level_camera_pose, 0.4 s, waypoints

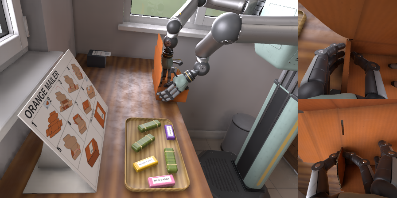R 145 514 1098, -2 99 10, 8 10 -99, 0, tips 0 -21 143, 23 82 143, 0 -7 140, -23 81 143. L 125 501 879, -73 68 -8, -10 2 99, 13, tips 0 16 145, 23 -14 147, 0 -14 147, -23 -14 146. Base. Camera 1336, 6 52 85, 99 -12 0
R536629524498599510508510401000t500500500i500500500m500500500r500500500 L531625470427568492490502599013t500500500i500500500m500500500r500500500 B500500500

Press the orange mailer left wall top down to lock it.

R537631525499599513509513401000t500521491i500496502m500476481r500497501 L533623470429571493492502600039t500514500i500486500m500487500r500487500
